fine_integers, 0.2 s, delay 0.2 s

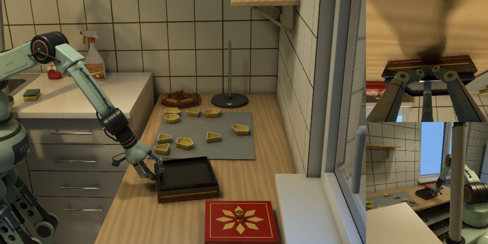R 656 -202 51, 47 7 -88, 33 91 25, 8, tips 0 -6 145, 7 1 146, -20 13 147. Base. Camera 949 -1662 876, -11 92 -38, 99 10 -4
65609,-20167,5111,5337,26125,2367,817,0,-559,14538,723,129,14569,-1958,1270,14702,0,0,0

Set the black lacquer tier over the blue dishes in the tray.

65670,-20153,4919,5339,26126,2366,1327,0,-906,14547,1038,329,14569,-2289,1490,14724,-1,0,0
